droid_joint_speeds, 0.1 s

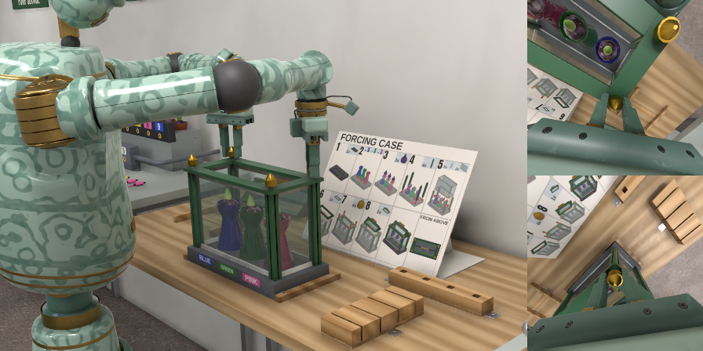R joints 103 5 -96 66 -115 106 25, 542 -5 250, -1 1 -100, 3 -100 -1, 25. L joints 96 59 -85 128 131 -115 -20, 380 237 250, 0 1 -100, -80 60 1, 24. Torso joints 339. Base. Camera 328 -1405 600, 7 97 -24, 99 -9 -5

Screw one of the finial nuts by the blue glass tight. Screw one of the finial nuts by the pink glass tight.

[-0.10, 0.06, 0.18, 0.09, -0.22, 0.11, 2.12, 0.84, -0.31, -0.02, 0.36, 0.02, 0.05, -0.24, -1.98, 0.83, 0.000, 0.000, 0.000, 0.00]
